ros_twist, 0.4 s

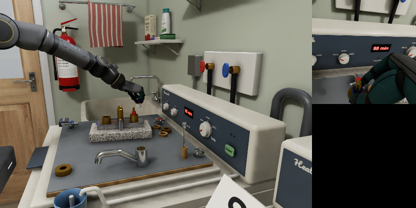R 631 248 123, 35 46 -82, 80 -59 0, 7, tips 13 24 105, 13 51 106, 6 38 54. Base. Camera 414 -615 335, 31 92 -25, 95 -32 0

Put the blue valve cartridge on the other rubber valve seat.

twist: {linear: {x: -0.196, y: -0.105, z: 0.066}, angular: {x: 0.01, y: -0.01, z: -0.06}}
gripper: {position: 0.000}
thumb: {thumb_x: 0.000, thumb_y: 0.005, thumb_z: -0.002}
index: {index_x: 0.000, index_y: -0.005, index_z: -0.002}
middle: {middle_x: 0.000, middle_y: 0.000, middle_z: 0.000}
cmd_vel: {linear: {x: 0.000, y: 0.000}, angular: {z: 0.000}}
